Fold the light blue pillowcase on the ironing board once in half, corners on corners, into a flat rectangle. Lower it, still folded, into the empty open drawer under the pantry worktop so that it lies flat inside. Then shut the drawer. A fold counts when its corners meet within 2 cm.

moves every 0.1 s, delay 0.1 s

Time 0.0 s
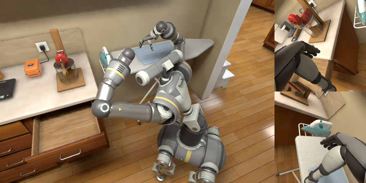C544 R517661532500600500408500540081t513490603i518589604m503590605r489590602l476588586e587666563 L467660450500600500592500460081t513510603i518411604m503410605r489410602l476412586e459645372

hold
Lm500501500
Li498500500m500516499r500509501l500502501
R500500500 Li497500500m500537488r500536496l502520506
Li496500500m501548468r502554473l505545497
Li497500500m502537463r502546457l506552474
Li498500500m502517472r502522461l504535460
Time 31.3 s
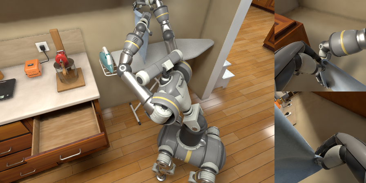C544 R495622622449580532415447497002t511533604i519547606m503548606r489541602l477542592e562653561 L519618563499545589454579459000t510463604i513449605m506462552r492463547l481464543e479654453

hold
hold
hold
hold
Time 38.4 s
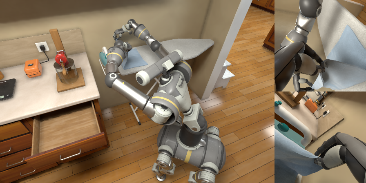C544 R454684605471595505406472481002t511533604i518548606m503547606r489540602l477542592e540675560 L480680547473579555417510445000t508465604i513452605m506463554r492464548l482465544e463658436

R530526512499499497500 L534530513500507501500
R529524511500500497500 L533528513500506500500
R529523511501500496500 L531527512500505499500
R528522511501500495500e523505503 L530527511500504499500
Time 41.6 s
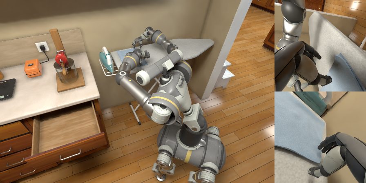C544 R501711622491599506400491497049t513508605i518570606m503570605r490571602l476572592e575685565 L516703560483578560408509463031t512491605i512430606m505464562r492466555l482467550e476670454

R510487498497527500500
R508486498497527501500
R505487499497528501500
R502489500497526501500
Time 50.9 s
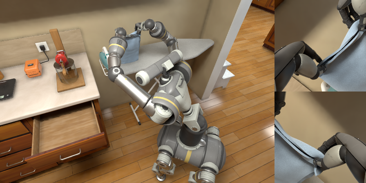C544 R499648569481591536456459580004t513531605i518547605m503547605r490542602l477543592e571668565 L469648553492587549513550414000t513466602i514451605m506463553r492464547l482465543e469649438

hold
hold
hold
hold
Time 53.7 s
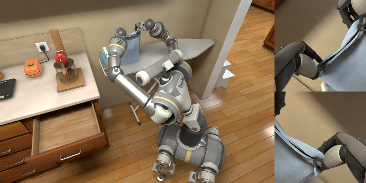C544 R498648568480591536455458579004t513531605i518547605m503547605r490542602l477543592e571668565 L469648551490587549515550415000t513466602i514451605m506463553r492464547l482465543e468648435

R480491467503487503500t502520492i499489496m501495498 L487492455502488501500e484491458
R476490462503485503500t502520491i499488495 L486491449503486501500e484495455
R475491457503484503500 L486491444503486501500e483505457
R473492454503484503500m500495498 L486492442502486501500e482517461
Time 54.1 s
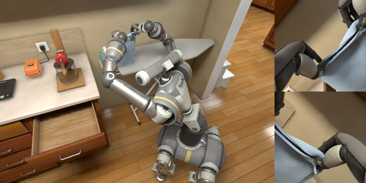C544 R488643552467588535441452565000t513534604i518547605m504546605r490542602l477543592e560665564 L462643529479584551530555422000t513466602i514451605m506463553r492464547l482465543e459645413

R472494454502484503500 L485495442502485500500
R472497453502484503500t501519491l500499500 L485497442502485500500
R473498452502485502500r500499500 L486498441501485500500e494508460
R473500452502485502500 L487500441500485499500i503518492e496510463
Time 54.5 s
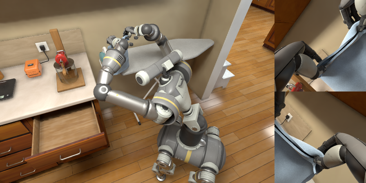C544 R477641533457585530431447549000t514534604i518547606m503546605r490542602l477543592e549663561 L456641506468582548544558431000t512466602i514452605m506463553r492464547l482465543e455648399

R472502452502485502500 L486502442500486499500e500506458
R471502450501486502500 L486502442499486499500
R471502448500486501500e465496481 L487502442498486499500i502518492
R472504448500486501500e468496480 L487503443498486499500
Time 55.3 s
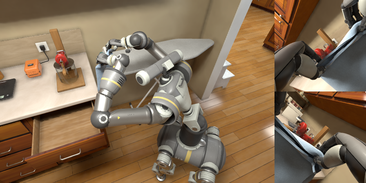C544 R451643487445583510418444513000t515534604i518547606m503545604r490541602l477542592e519660545 L444643453453583529571555457000t511466602i513452605m506463553r492464547l482465543e458656363

R473507448500482502500e475509476 L493507448499483498500
R474512449500480502500e477514478 L496512450499482498500
R474517450499478502500e480519480 L498517452499480498500
R474522452499478502500e481522480 L497521455499480498500i504518492
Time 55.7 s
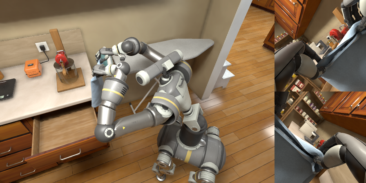C544 R439647463442581494419441491000t515534604i518547606m503545604r490541602l477542592e507664534 L441647429450585515582553476000t510467602i513453605m506463553r492464547l482465543e465659348

R474523452499480503500e482521478 L496522456499483499500
R473524452499485503500 L491523456499488499500
R470524456498491503500 L482524458500493499500t505483494
R462522463498496503500 L469522464500497499500
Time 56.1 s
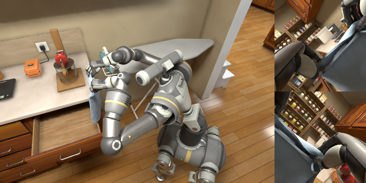C544 R427657441443579477427439469000t515534604i518547606m503544604r490541602l477542592e499673523 L439657409449586502586551497000t509467603i514454604m506463553r492464547l482465543e473666336

R454519470 L458518471499499499500
R450517477499500502500e488494466 L451516477
R449517482499500503500e492478471 L448515481500501500500t505486495i503515494
R450516486e494474468 L448515485t505488496i503513495
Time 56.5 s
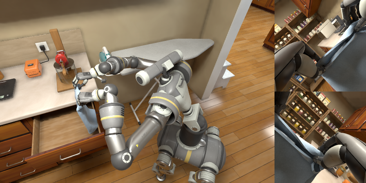C544 R408666427442577473430436468000t515534604i518547606m503544604r490541602l477542592e492676507 L421666395451587500587549499000t509467603i514453605m506463553r492464547l482465543e483673326

R451517489499501502500e494481460 L449518487500501500500t504490497i502512496
R454522492499501502500e494496456 L452524490500501499500t502493498i499509497
R461528494499501502500e495509455 L459530493501501498500t502495498i498507497
R479538499e497521478 L478538498501501497500t503496499i500505498m500500501r500500501l500501501
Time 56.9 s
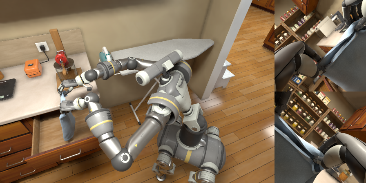C544 R386674421440575473432434468000t515534604i518547606m503544604r490541602l477542592e489669490 L399674389452588500588548498000t510467604i515454605m506463553r492464547l482465543e482676326

R498544503e498529504 L497543502500500496500t503497500i500504499m500500502r500501502l500501502
R510542506500501499500 L510542506500500495500i500503499m500501503r500501503
R516538507501501497500 L516539507500501495500t502497500i500502500m500501504r500501503l501501503
R522533509502502494500 L522533509500502494500t502497499m500500504r500501503
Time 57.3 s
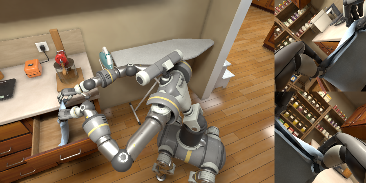C544 R383692421439575473432434469000t515534604i518547606m503544604r490541602l477542592e488680488 L396692389458591501591542498000t510469605i514454605m506463554r492465548l481466544e483679326

R527527511503503492500 L527528512500502494500m500500503r500501503l501501502
R529524511504503491500 L529525512500502494500m500500502l500500502
R528524511505502490500e505502524 L529524511500502493500m500500502r500500502
R527523511504502490500e505500521 L527522511499501492500
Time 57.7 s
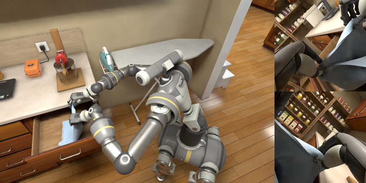C544 R394706426447582478424442469000t515534604i518547606m503544604r490541602l477542592e490688499 L407706393466594502594534495000t511469604i514454606m506463558r492466552l482467547e486680323

R526521511503502491500e506507518 L526521511499500492500t501498500l500500501
R525519509503502492500e506510516 L525519511500500492500m500500501r500500501
R524518509503502492500 L524518510500500492500
R522516509503502492500 L522516510499500493500
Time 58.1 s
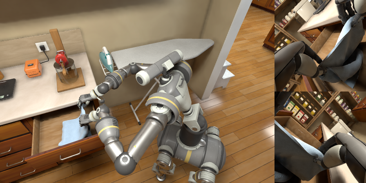C544 R406715431458589484416455469000t515534604i518547606m503544604r490541602l477542592e493691508 L419715398477597501597523494000t511469605i514454606m506463560r492466553l482467548e486681323

R522514509503501493500 L521514509499500493500
R520512508502501493500 L520512508500500493500
R517510507502501494500 L517510507500500494500m500500501
R510506503 L510506504500500496500
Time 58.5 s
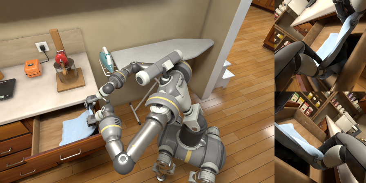C544 R416722435467594489411465470000t515534604i518547606m503544604r490541602l477542592e495692514 L429722402488599501599512494000t512469605i514454606m506463560r492466554l482467549e484682325

hold
R500500500500500499500
hold
hold
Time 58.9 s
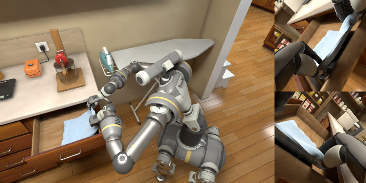C544 R419724436470595490410469470000t515534604i518547606m503544604r490541602l477542592e495693515 L432724403491600501599509494000t512469605i514454606m506463561r492466554l482467549e484682325

Lr500500501
hold
hold
L500500500
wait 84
R499498499 L500498500t501493498i501506498
R494490496501500499500 L497495499500500499500t502486495i502513495m500500498r500500498l501500499
R489483493501500498500e493483487 L494491498499500498500t503479491i504520491m500500497l501500498
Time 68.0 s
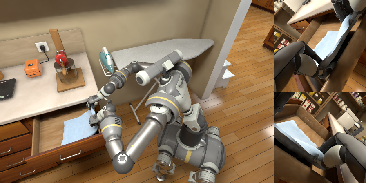C544 R418723435471595490410469470000t515534604i518547606m503544604r490541602l477542592e495692515 L432723403491600501599509494000t512468605i514454606m506463561r492466555l482467549e484682325

R486478489501500497500e491478482 L493488497500500497500t503478491i504521490r500500498
R484475488501500496500e490472479 L492487497500500497500m500500497r500500498l500500498
R483473487501500496500e491468477 L491487496499500497500r500500498l500500498e497494502
R483473488501500496500e494473475 L492487497500500497500m500500497r500500498
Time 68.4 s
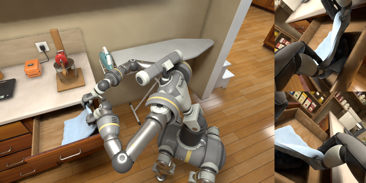C544 R412713431476597492408474469000t515534604i518547606m503544604r490541602l477542592e491683507 L429718402496600500600504494000t512468605i514455605m506463558r492466552l482467546e483681326

R486476490501500497500 L493487497500500497500r500500498l500500498
R488481491501500498500 L494490497t503478490m500500498r500500498
R492490495 L496495499500500499500m500500498r500500498l500499498
Lm500500498r500499498
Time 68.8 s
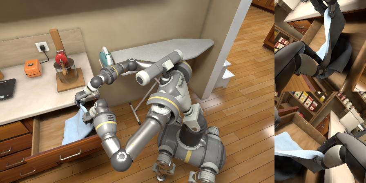C544 R406703426480598493407479469000t515534604i518547606m503544604r490541602l477542592e489674496 L426713401499600500600501494000t512467605i514455605m506463555r492466550l482466544e482679326

R501499501500500500500 Lm500499498
Ll500499499
R500500500 Lr499499499
hold
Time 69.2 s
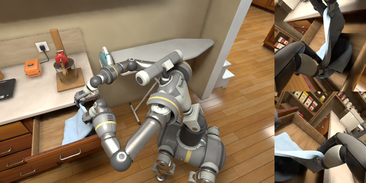C544 R406703426480598493407479469000t515534604i518547606m503544604r490541602l477542592e489674496 L426713401500600500600500494000t512467605i514455605m506462553r491465547l482465543e482679327

hold
Lr500499499
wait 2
R500497500 L498493499
R500492500501500499500e500489497 L496484498
R500485502501500497500e502481497 L496474498
R501480504501500497500e502481497 L496466498
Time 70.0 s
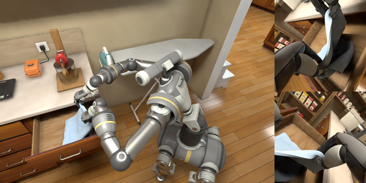C544 R406701426481598494407480469000t515534604i518547606m503544604r490541602l477542592e489672495 L425710400499600500600501494000t512467605i514455605m506462553r491464547l482465542e481678327

R502478506501500496500e502484497 L496460499500500499500
R503477507502500495500e503482496 L498459499
R506475508502500494500e504476497 L502459501
R511474509502500493500e505477500 L507460502
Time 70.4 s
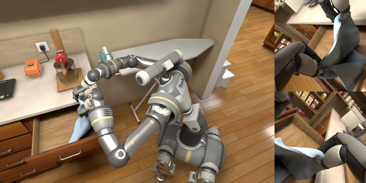C544 R407692429487599496406486468000t515534604i518547606m503544604r490541602l477542592e490664494 L423693400500600500600500494000t512467605i514455605m506462553r491464547l482465542e478675329

R517477511502500494500e506481508 L513466505
R522482511502500495500e507486516 L518474508
R526488511 L522484510
R528494511 L525492510
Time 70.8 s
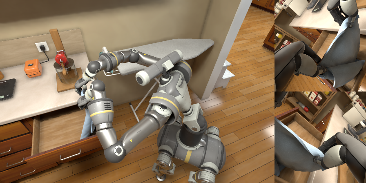C544 R415682433496600499405495468000t515534604i518547606m503544604r490541602l477542592e493655497 L429678402500600500600500494000t512467605i514455605m506462553r491464547l482465542e475670333

R526497511500500499500e507500525 L524497510
R522498509 L521499509
R514500505 L514500505
hold
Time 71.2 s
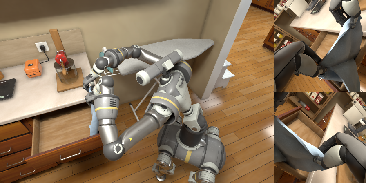C544 R426680438497600499405497468000t515534604i518547606m503544604r490541602l477542592e496654508 L439676406500600500600500494000t512467605i514455605m506462553r491464547l482465542e474668334

R501500500
hold
hold
hold
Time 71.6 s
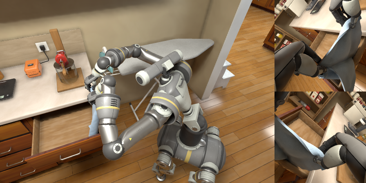C544 R427680438497600499405497468000t515534604i518547606m503544604r490541602l477542592e496654509 L440676407500600500600500494000t512467605i514455605m506462553r491464547l482465542e474668335

L500500500
hold
hold
hold
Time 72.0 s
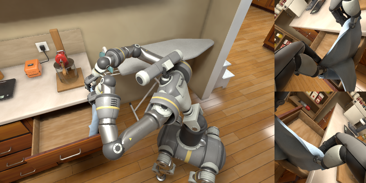C544 R427680438497600499405497468000t515534604i518547606m503544604r490541602l477542592e496654509 L440676407500600500600500494000t512467605i514455605m506462553r491464547l482465542e474668335

hold
hold
hold
hold
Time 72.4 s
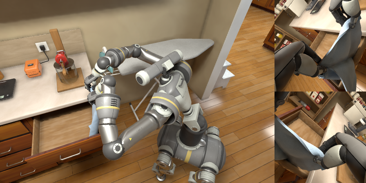C544 R427680438497600499405497468000t515534604i518547606m503544604r490541602l477542592e496654509 L440676407500600500600500494000t512467605i514455605m506462553r491464547l482465542e474668335

hold
hold
hold
hold
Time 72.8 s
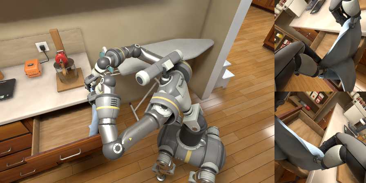C544 R427680438497600499405497468000t515534604i518547606m503544604r490541602l477542592e496654509 L440676407500600500600500494000t512467605i514455605m506462553r491464547l482465542e474668335

hold
hold
hold
hold
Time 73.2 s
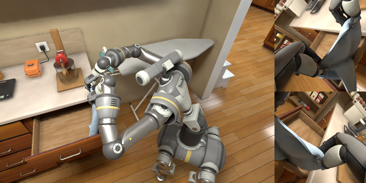C544 R427680438497600499405497468000t515534604i518547606m503544604r490541602l477542592e496654509 L440676407500600500600500494000t512467605i514455605m506462553r491464547l482465542e474668335

hold
hold
hold
hold
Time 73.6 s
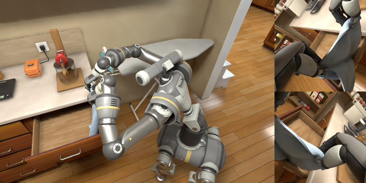C544 R427680438497600499405497468000t515534604i518547606m503544604r490541602l477542592e496654509 L440676407500600500600500494000t512467605i514455605m506462553r491464547l482465542e474668335

hold
hold
hold
hold
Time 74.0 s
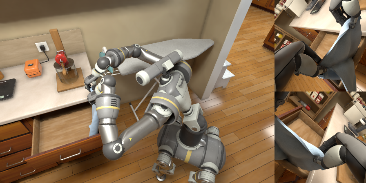C544 R427680438497600499405497468000t515534604i518547606m503544604r490541602l477542592e496654509 L440676407500600500600500494000t512467605i514455605m506462553r491464547l482465542e474668335

hold
hold
hold
hold
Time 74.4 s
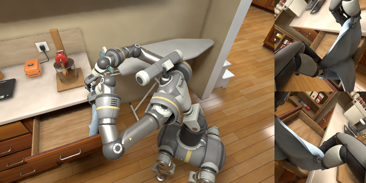C544 R427680438497600499405497468000t515534604i518547606m503544604r490541602l477542592e496654509 L440676407500600500600500494000t512467605i514455605m506462553r491464547l482465542e474668335

hold
hold
hold
hold
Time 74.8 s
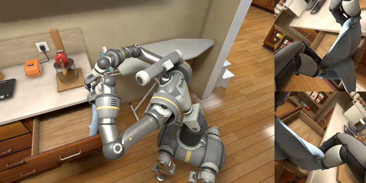C544 R427680438497600499405497468000t515534604i518547606m503544604r490541602l477542592e496654509 L440676407500600500600500494000t512467605i514455605m506462553r491464547l482465542e474668335

hold
hold
hold
hold
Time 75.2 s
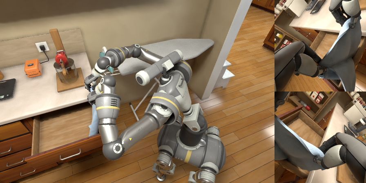C544 R427680438497600499405497468000t515534604i518547606m503544604r490541602l477542592e496654509 L440676407500600500600500494000t512467605i514455605m506462553r491464547l482465542e474668335

hold
hold
hold
hold
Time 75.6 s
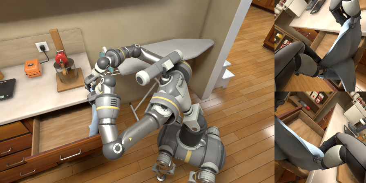C544 R427680438497600499405497468000t515534604i518547606m503544604r490541602l477542592e496654509 L440676407500600500600500494000t512467605i514455605m506462553r491464547l482465542e474668335

hold
hold
hold
hold
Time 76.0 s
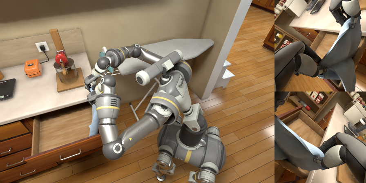C544 R427680438497600499405497468000t515534604i518547606m503544604r490541602l477542592e496654509 L440676407500600500600500494000t512467605i514455605m506462553r491464547l482465542e474668335

hold
hold
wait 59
Le497505502
hold
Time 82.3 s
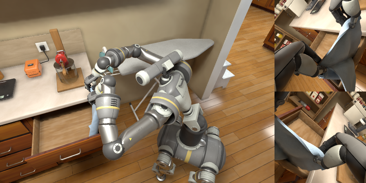C544 R427680438497600499405497468000t515534604i518547606m503544604r490541602l477542592e496654509 L440676407500600500600500494000t512467605i514455605m506462553r491464547l482465542e474668335

Le495506505
R502494500500500502500 L502494500500500502500
R505484500499500504500 L505485500500500505500
R510472501497499507500 L509472500500500509500
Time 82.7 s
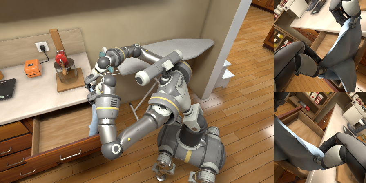C544 R428679438495600499405495468000t515534604i518547606m503544604r490541602l477542592e497654510 L441674407498600500600502494000t512467605i514455605m506462553r491464547l482465542e472671336

R514464504496499509500 L511465502500501512500
R515462509496500511500e516483519 L511463507501502513500
R516462514497501512500 L511462511501503514500
R518464522497503512500 L509464518502505513500e492481515
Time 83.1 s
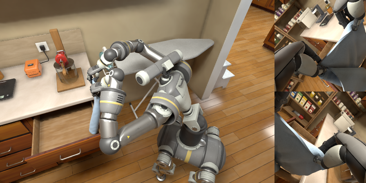C544 R433663441480598493408479468000t515535604i518548606m503544604r490541602l477542592e502648516 L445659408480598501598520492000t512467604i514455605m506462553r491464547l482465542e470665339

R518471531497507512500e517502530 L506471528502508511500
R518477538497510512500e518506531 L503477535502510510500
R520479541498512511500e518509530 L502479539502512509500
R522481543498513509500e520507528 L504481541501513508500
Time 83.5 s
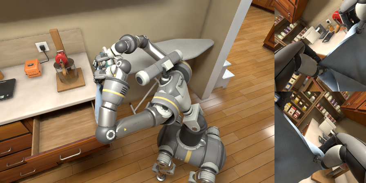C544 R442649457459591494411459483000t515535603i518548606m503544604r490541602l477542592e512648532 L447645424463592509590538478000t512467604i514455605m506462553r491464547l482465542e464656351

R521486545498514508500 L504485543501514507500
R523488547499515506500 L506488545502515506500
R525488547500514504500e524507524 L510490546504515506500
R525490547500513502500t501518492e523509522 L513491546504516505500
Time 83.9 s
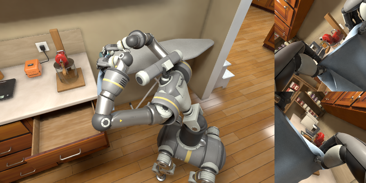C544 R451643476450587501413450501000t514535603i518548606m503545604r490541602l477542592e521649541 L449639442458589519581546463000t512467604i514455605m506462553r491464547l482465542e460653360

R526493547500513501500 L514492547504517504500e488502531
R528493546501513501500 L515493547504518504500t503479491
R529493544501513500500 L515494546504518504500
R530493542500512499500 L517494546504517504500
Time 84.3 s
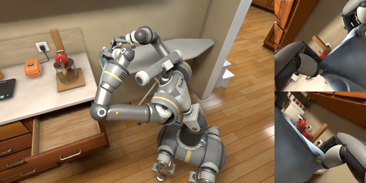C544 R463640497449585511416448518000t514535603i518548606m503545604r490541602l477542592e533652551 L455636463459585535565553446000t512467604i514455605m506462553r491464547l482465542e455653374

R531495541500511499500e536501515 L517495546504516503500
R531497542500511499500 L516498546504516503500
R531497540500510499500 L517498545503515503500e498501530
R530498539500509499500 L517499544502513503500
